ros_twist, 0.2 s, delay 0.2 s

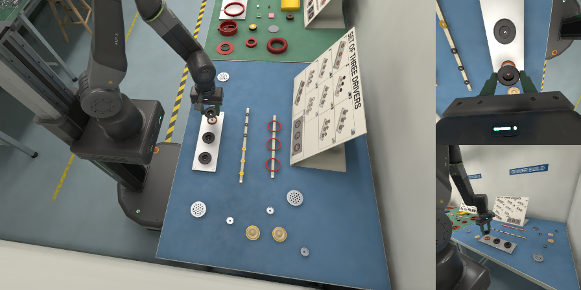R 377 93 74, 0 0 -100, -100 0 0, 49. Base. Camera 551 -449 840, -14 46 -88, 99 13 -9

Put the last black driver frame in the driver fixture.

twist: {linear: {x: -0.001, y: 0.001, z: -0.016}, angular: {x: 0.00, y: 0.00, z: 0.00}}
gripper: {position: 0.041}
cmd_vel: {linear: {x: 0.000, y: 0.000}, angular: {z: 0.00}}
